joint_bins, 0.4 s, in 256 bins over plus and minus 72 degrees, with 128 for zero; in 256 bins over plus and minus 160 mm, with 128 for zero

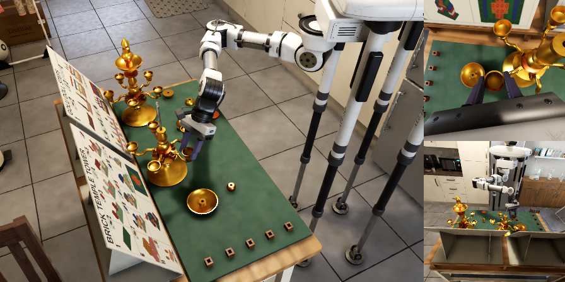R joints 30 88 -88 122 -113 72 49, 669 292 169, 35 37 -86, 72 -69 0, 40. Torso joints 678. Base. Camera 577 1128 1058, 1 -71 -71, -100 -1 -1

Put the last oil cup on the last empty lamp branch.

128 127 127 128 127 127 128 130 128 128 128 128
